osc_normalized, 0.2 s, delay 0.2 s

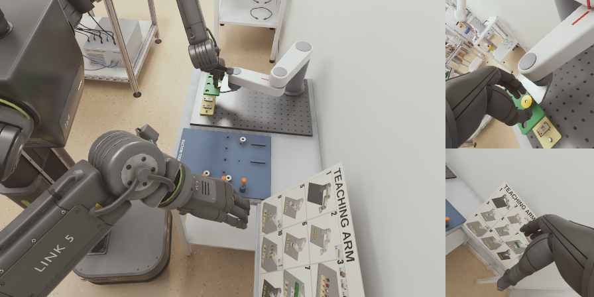R 442 -300 356, 0 0 -100, 100 0 0, 81, tips 13 -10 103, 18 89 104, 3 90 105, -11 90 102, -24 88 86. L 478 254 146, 1 0 -100, -34 -94 0, 25, tips 13 -21 104, 20 -59 105, 5 -59 105, -8 -34 55, -18 -33 50. Base. Camera 439 -487 807, 5 57 -82, 100 -5 2

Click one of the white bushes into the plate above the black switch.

[0.001, -0.004, -0.001, 0.000, 0.000, 0.000, -1.00, 0.000, 0.000, 0.000, 0.000, 0.000, 0.000, 0.000, 0.000, 0.000, 0.000, 0.000, 0.000, 0.000, 0.000, 0.000, 0.021, -0.312, -0.107, 0.007, 0.002, -0.395, 0.32, 0.000, 0.022, 0.001, 0.000, -0.008, 0.000, 0.000, -0.013, 0.001, 0.000, 0.000, 0.000, 0.000, 0.000, 0.000, 0.000, 0.000, 0.000]
